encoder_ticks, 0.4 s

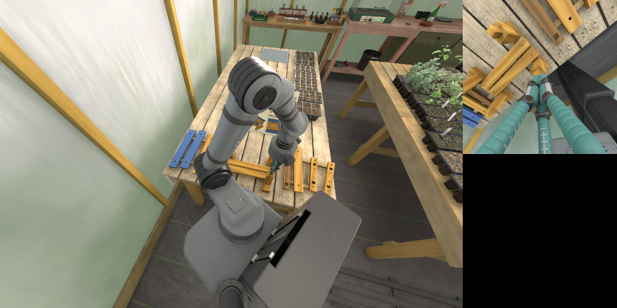R joints 9 102 18 126 -12 42 119, 108 -290 186, -1 0 -100, -87 -50 1, 2. Torso joints 786. Base. Camera -9 116 832, 41 -42 -81, -72 -70 0
2149,3213,2248,3486,1914,2522,3403,2,786,0,0,2048

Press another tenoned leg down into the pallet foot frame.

2138,3221,2299,3499,1931,2443,3431,0,786,0,0,2048
